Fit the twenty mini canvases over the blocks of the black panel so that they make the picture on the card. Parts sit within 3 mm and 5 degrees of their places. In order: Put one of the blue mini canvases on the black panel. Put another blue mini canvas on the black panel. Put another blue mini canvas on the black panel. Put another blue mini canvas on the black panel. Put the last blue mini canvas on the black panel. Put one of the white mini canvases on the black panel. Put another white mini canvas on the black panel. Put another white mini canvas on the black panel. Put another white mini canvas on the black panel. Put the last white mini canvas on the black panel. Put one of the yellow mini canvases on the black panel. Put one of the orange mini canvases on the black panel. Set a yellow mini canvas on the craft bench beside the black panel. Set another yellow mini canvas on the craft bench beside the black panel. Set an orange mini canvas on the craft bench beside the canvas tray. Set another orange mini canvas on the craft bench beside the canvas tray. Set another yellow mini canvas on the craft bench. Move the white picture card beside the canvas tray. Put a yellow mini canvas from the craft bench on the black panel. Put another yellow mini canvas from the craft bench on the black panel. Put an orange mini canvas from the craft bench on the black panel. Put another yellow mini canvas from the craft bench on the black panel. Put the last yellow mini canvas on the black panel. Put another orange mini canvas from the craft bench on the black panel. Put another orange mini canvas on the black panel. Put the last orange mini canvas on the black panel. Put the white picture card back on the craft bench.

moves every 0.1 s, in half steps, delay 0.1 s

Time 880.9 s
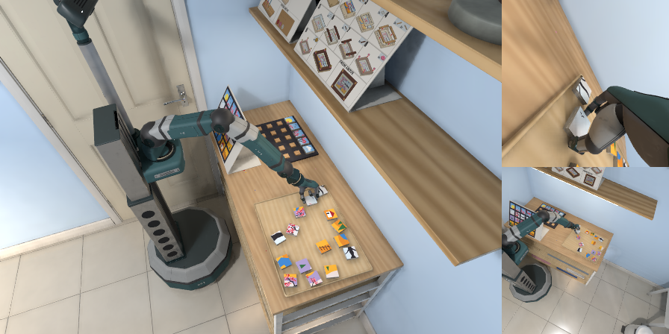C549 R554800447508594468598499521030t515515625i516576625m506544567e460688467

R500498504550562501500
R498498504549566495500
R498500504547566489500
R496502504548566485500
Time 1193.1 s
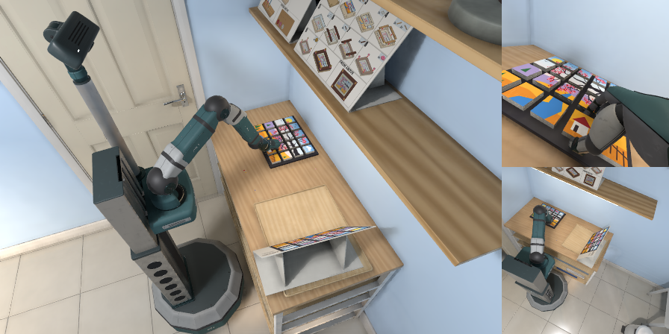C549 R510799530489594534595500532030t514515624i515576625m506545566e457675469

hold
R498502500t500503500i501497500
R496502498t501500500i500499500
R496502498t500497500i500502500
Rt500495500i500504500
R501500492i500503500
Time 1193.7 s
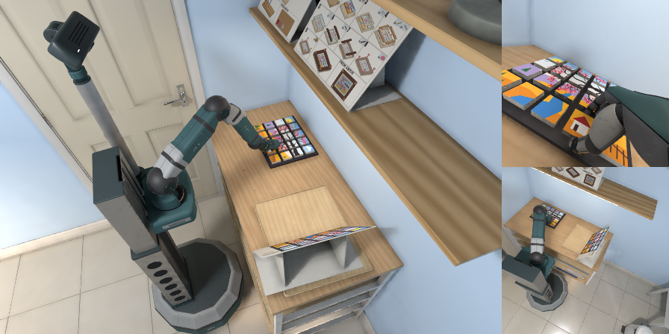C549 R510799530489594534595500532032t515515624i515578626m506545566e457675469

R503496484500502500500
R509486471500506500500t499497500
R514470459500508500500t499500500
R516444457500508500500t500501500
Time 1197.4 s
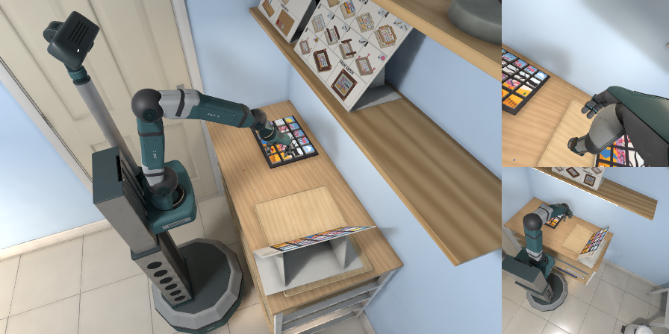C549 R515721452483598509598516507048t515516625i521580626m504579625e416632421

R548424352506558523500t501511498i500491499m500496499
R548442352508558521500t500500499i500497500m500499500
R546464352508558521500t501511498i499490498m500494499
R546482352508558521500t500498501i499500500m500498500
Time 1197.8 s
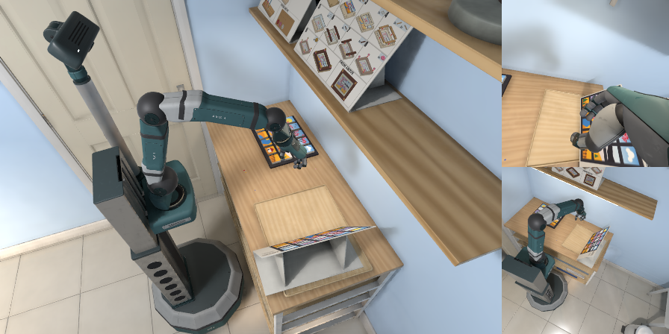C549 R524706424475594523590531469036t516523623i521572625m504574625e421633418

R544502349508556519500t500507499i500495499m500498499
R544522351508554519500t499496501i501503501m500500501
R542540353508552519500
R544556355508552517500
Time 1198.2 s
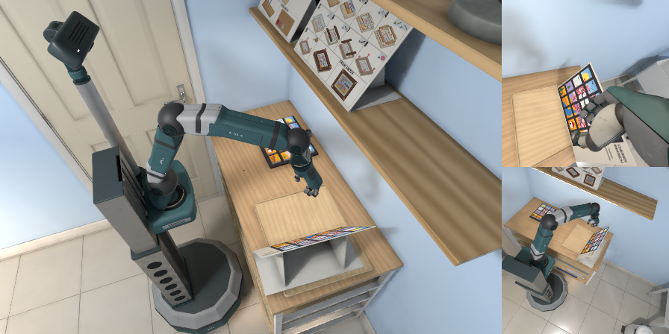C549 R533707396475588539566545441031t515525624i521570625m504572625e436638411

R544572355508552517500
R541582359508548517500
R536584371509544515500
R532578391507538513500
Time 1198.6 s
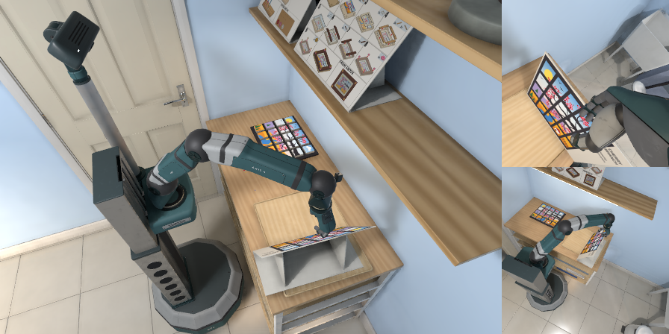C549 R542721368480582553536556426035t515522624i522572625m504572626e455651397

R521554428505526509500
R512532461502512504500
R503512486500504500500
R500504496500502500500
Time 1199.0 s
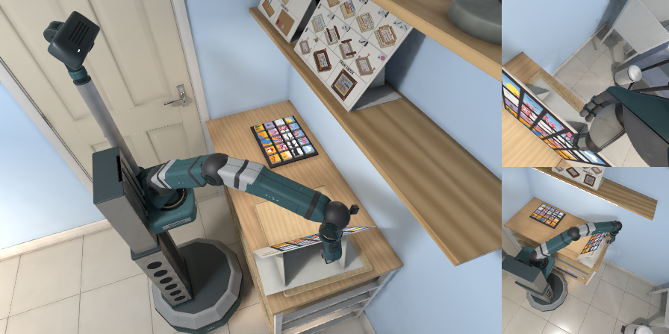C549 R546730355484580558521560423035t515522624i522572625m504572626e465666386

hold
hold
R499508506t500505500i500495500m500494500
R497518512
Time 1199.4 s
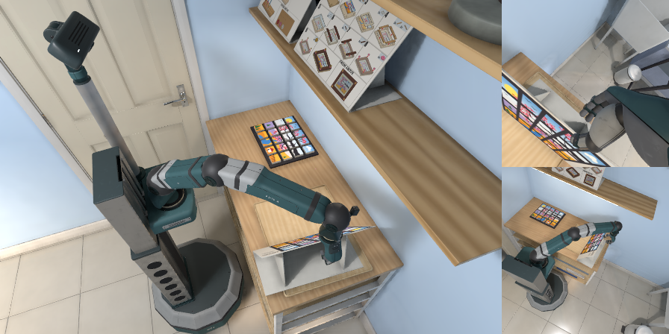C549 R546731355484580558521560423035t515522624i522572625m504572626e465667386

R496532520i500495500m500494500
R494542526t500504500i500496500m500496500
R493546528t500501500i500498500m500498500
R494540524t501509498i499493498m500496498
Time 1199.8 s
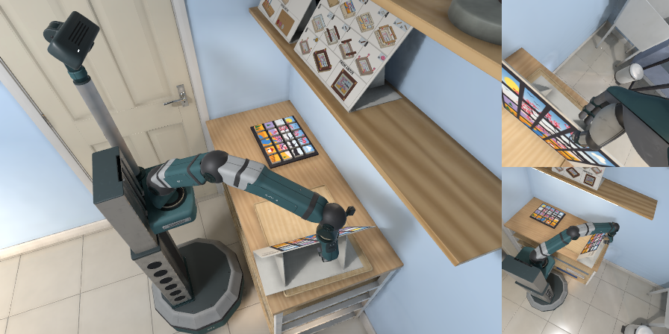C549 R545738359484580558521560423023t515527624i522566626m504565626e465665388

R497524514t500502499i499498499m500499499
R497512506t501508499i499494499m500497499
Rt500499501i500501501m500500501
Rt500504500i500497500m500498500
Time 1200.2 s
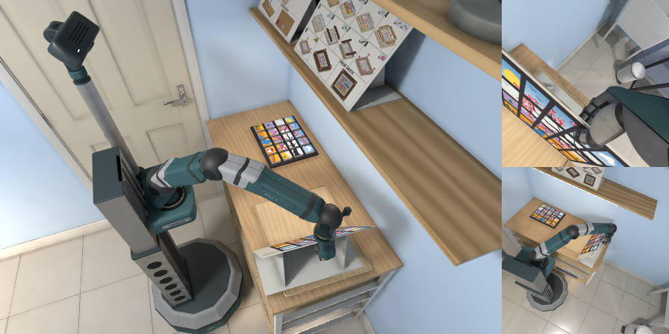C549 R545742362484580558521560423014t516533623i521561624m504562624e464664389

Rt499496501i501504501m500502501
Rt499502501i500497501m500496501
Rt500502501
Rt500504500i500495500m500494500
Rt500505500i500493499m500493499
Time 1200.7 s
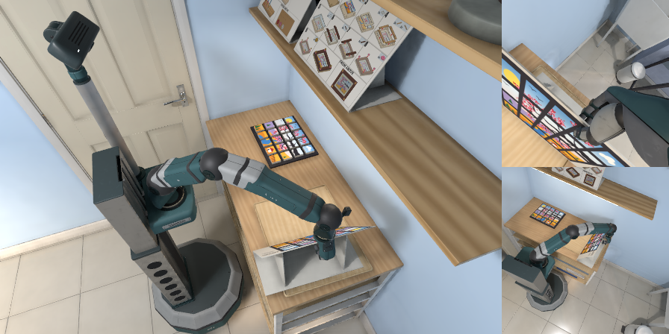C549 R545742362484580558521560423010t515534625i521559626m504559626e464664389

Rt500501500i500493500m500494500
Ri500494500m500494500
Rt500504499i500499499m500499499
Rt501513496i500494497m500498498
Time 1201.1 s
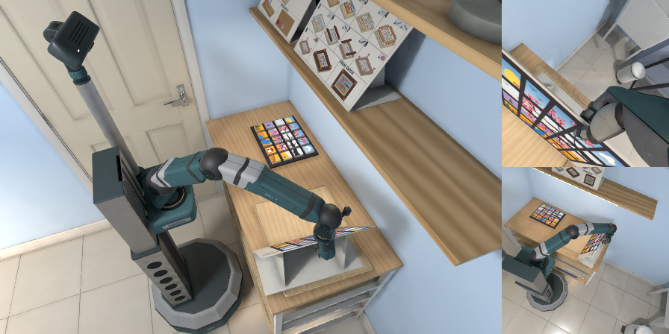C549 R544742362484580558521560423002t515535625i521552626m504552626e464664389

R500494502t502524490i499488493m500495496
R499486506t504531485i499483491m500492495
R499468510t503528487
R495446516i499482491m501491495
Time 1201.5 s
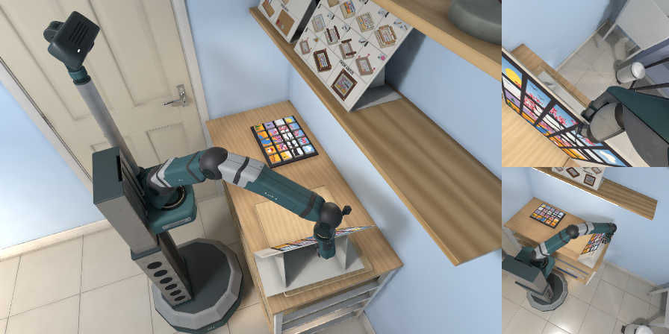C549 R545741363484580558521560423000t515540623i519552624m504552624e464663389

R492432521
R492438525
R489454533500496500500m501492496
R482474544500492502500
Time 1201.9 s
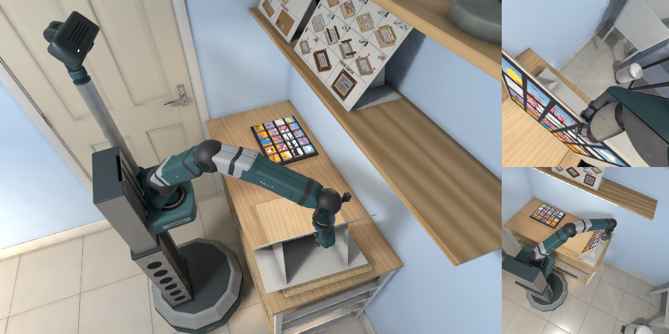C549 R543729367485580558521560423000t515539624i521551624m504552624e461658392

R474488562500490502500
R468496579500486500500
R463498595500482500500
R458498603500480502500
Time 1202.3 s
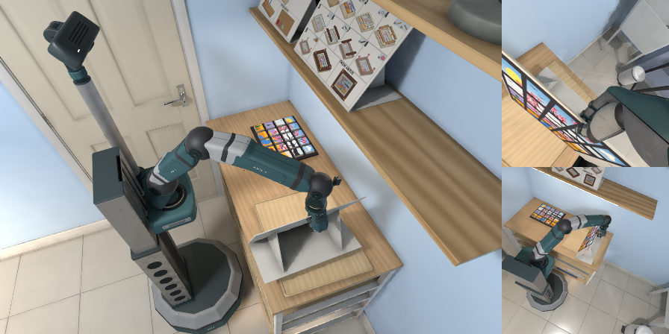C549 R537727381480580556528560425000t515539624i521551624m505552624e455651399

R456496606500478502500
R456498606500478500500
R456498608500476500500
R458498609500474502500
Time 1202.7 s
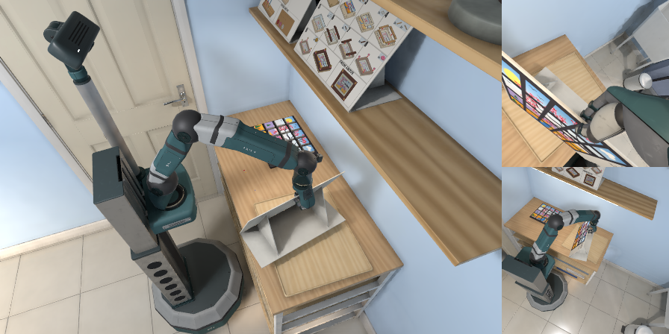C549 R528727403472580553539560430000t515539624i521551624m505552624e446643408

R458496607500474502500
R458496607500472502500
R458496609500472500500
R457498611500470500500
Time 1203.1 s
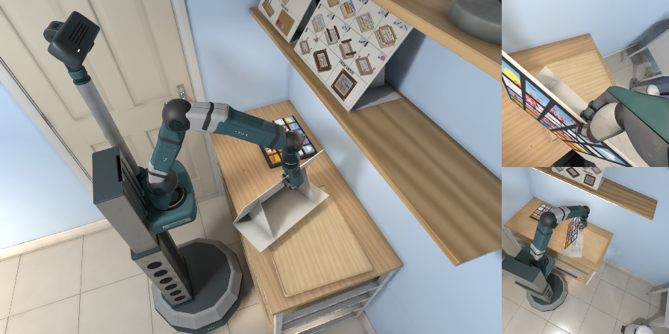C549 R519727425462580546551560439000t515539624i521551624m505552624e438638416

R458498609500470502500
R458498609500468502500
R468498585500476500500
R484498545500488500500
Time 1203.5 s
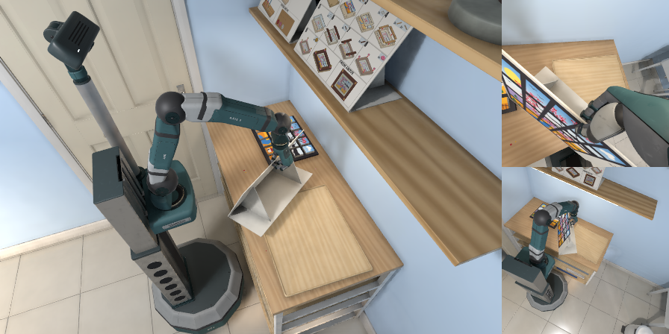C549 R509727447452580537563560451000t515539624i521551624m505552624e433636422

hold
hold
hold
hold
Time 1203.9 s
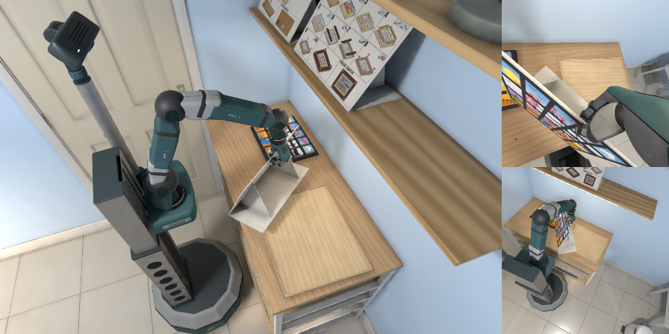C549 R508727450452580536565560453000t515539624i521551624m505552624e432636424

R482498544500486500500
R466498587500474500500
R455498612500468500500
R455498612500468502500
